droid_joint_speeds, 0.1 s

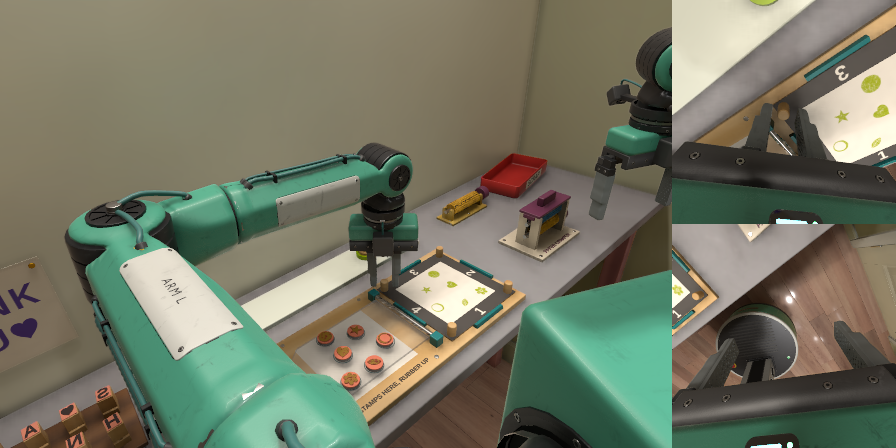R joints 106 61 -88 122 -75 99 -117, 465 -275 177, 0 0 -100, 0 -100 0, 110. L joints 92 29 -94 98 91 -87 49, 582 84 41, 0 0 -100, -35 -94 0, 27. Torso joints 504. Camera 2 282 518, 84 -17 -51, -24 -97 -7

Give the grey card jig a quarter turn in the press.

[0.00, 0.00, 0.00, 0.00, 0.00, 0.00, 0.00, 0.00, -0.03, 0.00, -0.02, 0.00, -0.03, 0.03, 0.00, 0.76, 0.000]
